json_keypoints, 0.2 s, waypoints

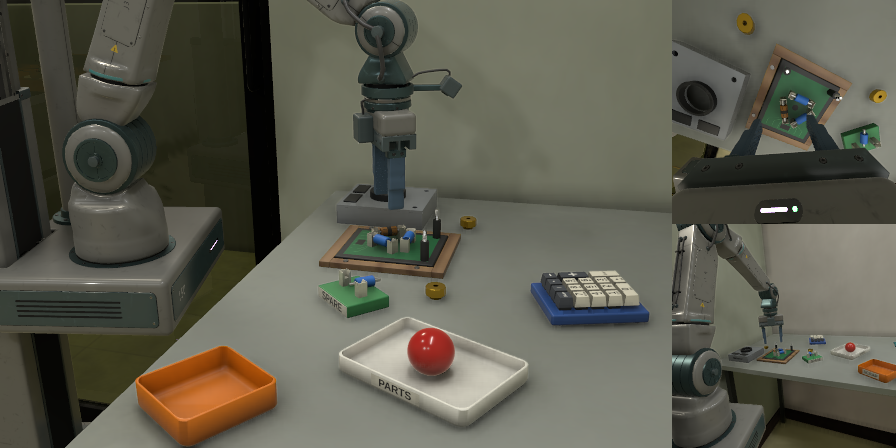R 485 -77 82, 1 0 -100, 30 -95 0, 64. Camera 512 -1092 396, -9 94 -33, 100 9 -3
{"arm": {"points": [484.5, -76.7, 202.0, 472.9, -37.0, 81.9, 497.8, -116.7, 82.2]}}

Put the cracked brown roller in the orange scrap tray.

{"arm": {"points": [484.7, -77.0, 198.9, 478.9, -55.4, 78.9, 491.8, -98.0, 78.9]}}
